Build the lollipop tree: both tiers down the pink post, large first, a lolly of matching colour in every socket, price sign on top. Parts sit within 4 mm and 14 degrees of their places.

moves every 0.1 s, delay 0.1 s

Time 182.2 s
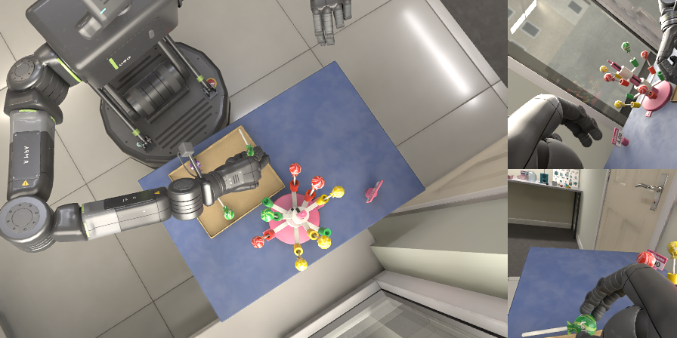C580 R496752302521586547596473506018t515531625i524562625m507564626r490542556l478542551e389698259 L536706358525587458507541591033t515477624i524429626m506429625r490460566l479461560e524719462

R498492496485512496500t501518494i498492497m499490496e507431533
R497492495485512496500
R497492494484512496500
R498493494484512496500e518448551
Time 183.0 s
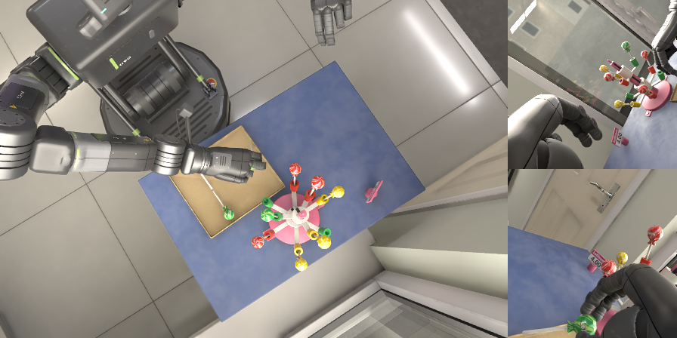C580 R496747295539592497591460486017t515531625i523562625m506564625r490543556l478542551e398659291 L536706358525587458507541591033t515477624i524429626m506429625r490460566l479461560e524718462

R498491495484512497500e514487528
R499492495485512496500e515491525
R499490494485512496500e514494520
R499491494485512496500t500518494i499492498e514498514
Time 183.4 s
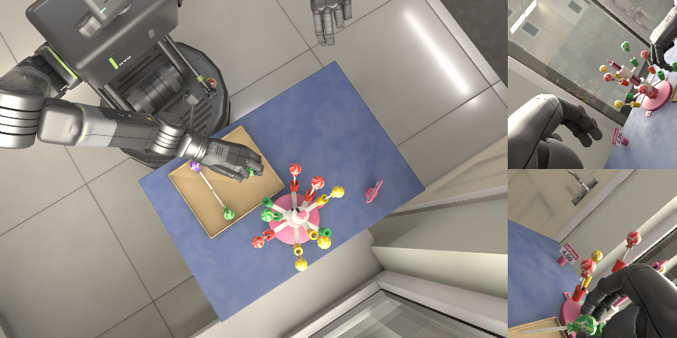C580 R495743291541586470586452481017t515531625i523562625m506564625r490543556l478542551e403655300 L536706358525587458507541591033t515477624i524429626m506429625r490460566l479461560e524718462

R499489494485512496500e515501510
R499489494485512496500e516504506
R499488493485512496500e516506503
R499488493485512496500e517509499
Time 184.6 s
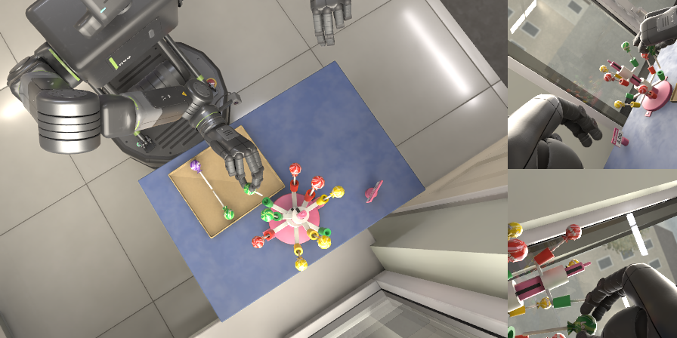C580 R496728281520542411566427480017t515531625i524562625m506564625r490543556l478542551e424668298 L536706358525587458507541591033t515477624i524429626m506429625r490460566l479461560e524718462

R503510497495504498500t499518494e517521493
Re509512496
hold
hold
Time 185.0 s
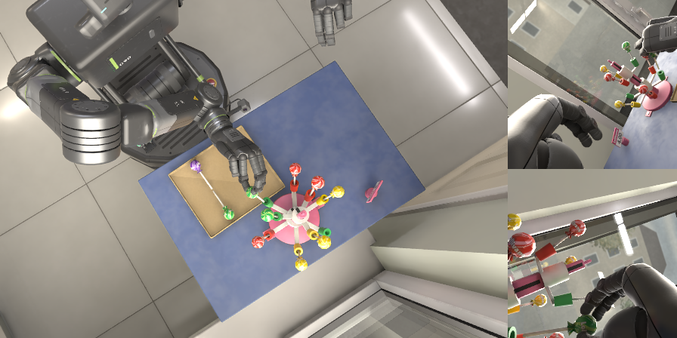C580 R497731280517538409564425481017t514531624i524562625m506564625r490543556l478542551e428674296 L536706358525587458507541591033t515477624i524429626m506429625r490460566l479461560e524718462

hold
R500500500
R500501500e502505497
R501502501e502508493
R501503501e503510493
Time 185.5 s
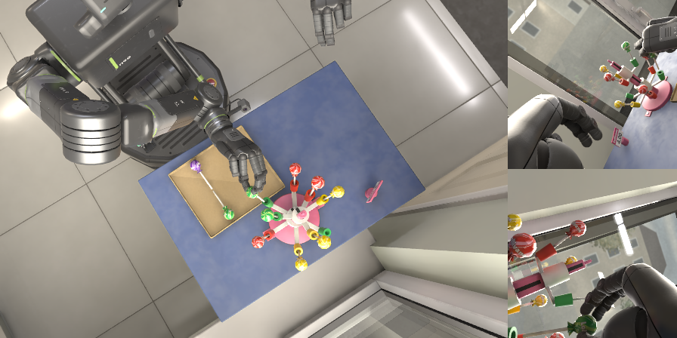C580 R497731280517538409564425481017t514531624i524562625m506564625r490543556l478542551e428675295 L536706358525587458507541591033t515477624i524429626m506429625r490460566l479461560e524718462

R501503501e503510493
R501504500e503510493
R501504499e502509492
R501504499e502510492
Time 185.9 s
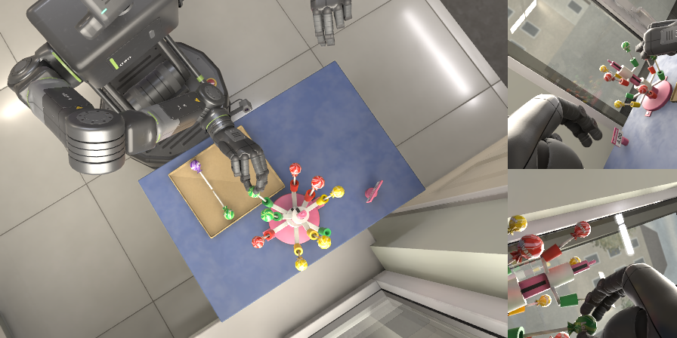C580 R498733280517538409564425481017t514531624i524562625m506564625r490543556l478542551e429678292 L536706358525587458507541591033t515477624i524429626m506429625r490460566l479461560e524718462

R500504499e502511492
R501504499e502511492
R501503499e502510493
R500504500e503510495
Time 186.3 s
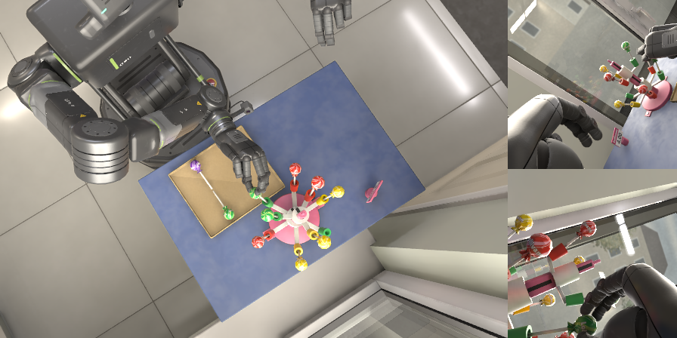C580 R499735279517538409564425481017t514531624i524562625m506564625r490543556l478542551e430684288 L536706358525587458507541591033t515477624i524429626m506429625r490460566l479461560e524718462

R500504499e502509495
R501504499e501512492
R501503499e501511493
R501504500e502511494
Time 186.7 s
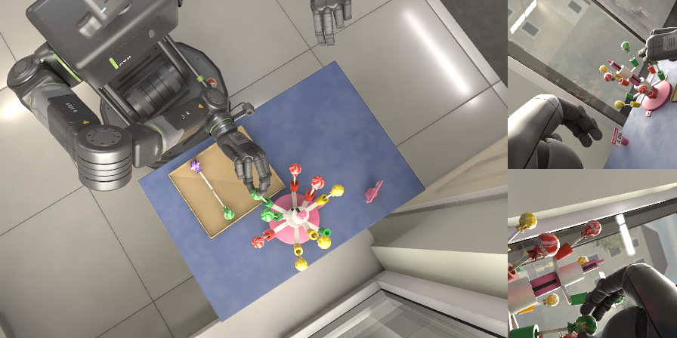C580 R500737279517538409564425481017t514531624i524562625m506564625r490543556l478542551e430688286 L536706358525587458507541591033t515477624i524429626m506429625r490460566l479461560e524719462

R501503500500500500500e502509496
Re501506497
hold
hold
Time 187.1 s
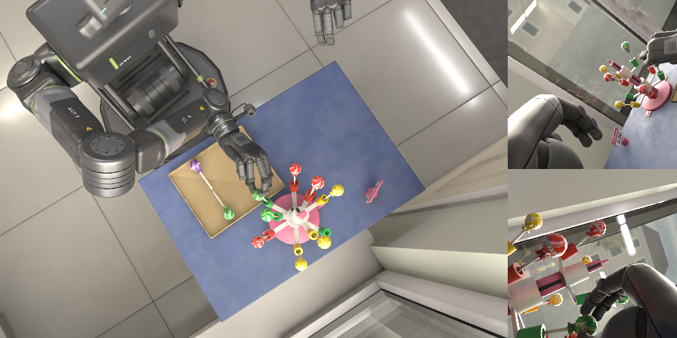C580 R501739279517538409564425481017t514531624i524562625m506564625r490543556l478542551e431690284 L536706358525587459507541591033t515477624i524429626m507429625r490460566l479461560e524719462

hold
hold
Rt500509498i499496499m500495499
Rt499500500i500499500m500499500
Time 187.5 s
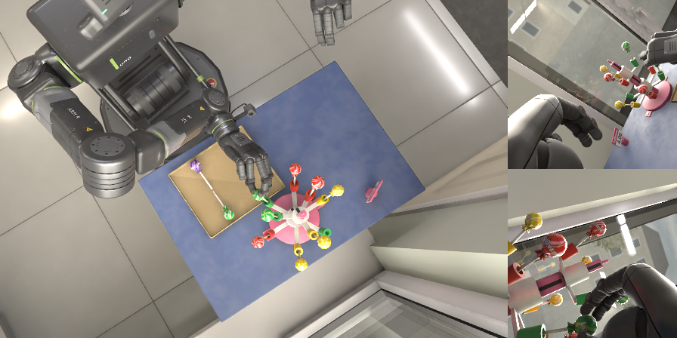C580 R501739279517538409564425481017t514531624i524562625m506564625r490543556l478542551e431690284 L536706358525587458507541591033t515477624i524429626m506429625r490460566l479461560e524719462

Rt500499500i500501500m500501500
Rt500499500i500502500m500502500
Rt500499500i500503500m500502500
Rt500498500i500503500m500503500
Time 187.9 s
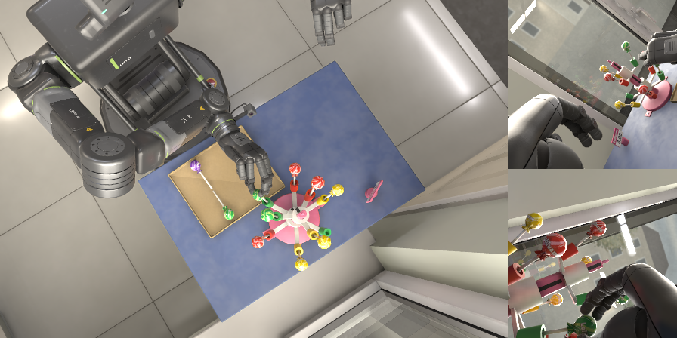C580 R501739279517538409564425481022t514528625i524564625m506567626r490543556l478542551e431690284 L536706358525587458507541591033t515477624i524429626m506429625r490460566l479461560e524719462

Rt501494499i500507500m500507499r500500503l500499503
Rm500505499r500499503
Rt501496500m500502500r500498507l501498506
Rr500499504l500499503
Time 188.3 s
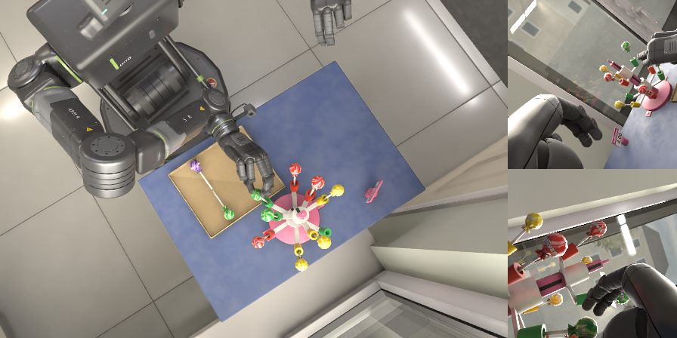C580 R501739279517538409564425481033t515523624i524571625m506572625r490542559l478541553e431690284 L536706358525587458507541591033t515477624i524429626m506429625r490460566l479461560e524719462

Rl500500503
Rr500500502l500500502
hold
Rr500500502
Rr500500502l501500501
R498499501
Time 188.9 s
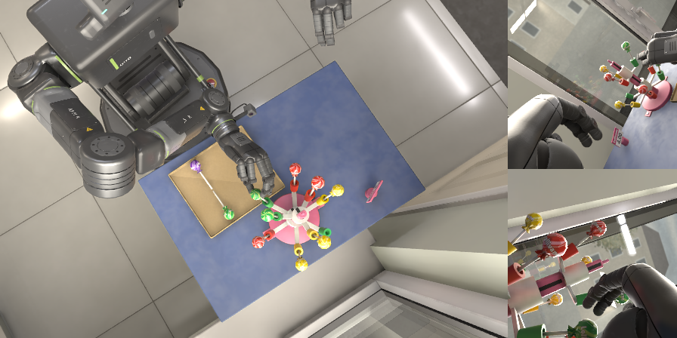C580 R501739279517538409564425481034t515522625i524571625m506572626r490541564l478540558e431690284 L536706358525587458507541591033t515477624i524429626m506429625r490460566l479461560e524719462

R497496507
R495494514r500499501l500499501
R488493519502497503500
R480495519504494506500
